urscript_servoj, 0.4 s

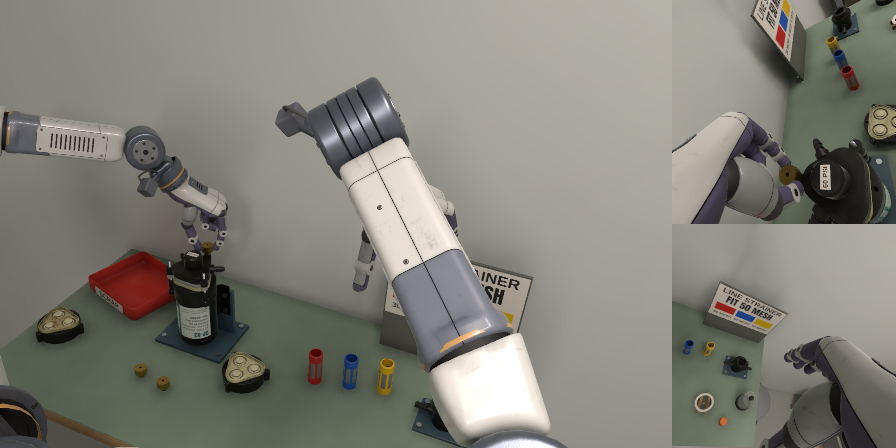R joints 104 53 -69 113 -101 98 -123, 513 -216 474, 0 0 -100, 100 0 0, 96, tips 15 -12 123, 21 106 124, 4 106 125, -13 107 122, -28 104 102. L joints 95 57 -107 87 105 -42 -18, 621 285 208, -1 0 -100, -75 66 1, 8, tips 18 -31 124, 15 -63 125, 6 -45 62, -10 -43 56, -22 -42 51. Torso joints 761. Camera 13 -544 875, 66 55 -52, 67 -74 6
servoj([1.8192, 0.9260, -1.1970, 1.9743, -1.7688, 1.7075, -2.1526]) # right
rq_move(0) # right
set_thumb([0.015, -0.012, 0.123]) # right
set_index([0.021, 0.106, 0.124]) # right
set_middle([0.004, 0.106, 0.125]) # right
set_ring([-0.013, 0.107, 0.122]) # right
set_little([-0.028, 0.104, 0.102]) # right
servoj([1.6621, 0.9915, -1.8758, 1.5149, 1.8323, -0.7298, -0.3226]) # left
rq_move(233) # left
set_thumb([0.018, -0.031, 0.124]) # left
set_index([0.015, -0.063, 0.125]) # left
set_middle([0.006, -0.045, 0.062]) # left
set_ring([-0.010, -0.043, 0.056]) # left
set_little([-0.022, -0.042, 0.051]) # left
set_torso([0.761])

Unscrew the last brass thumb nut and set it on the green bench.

servoj([1.8119, 0.9660, -2.0754, 1.7109, 1.1984, -0.7422, 0.8040]) # left
rq_move(255) # left
set_thumb([0.019, -0.047, 0.119]) # left
set_index([0.018, -0.045, 0.119]) # left
set_middle([0.006, -0.045, 0.064]) # left
set_ring([-0.010, -0.043, 0.057]) # left
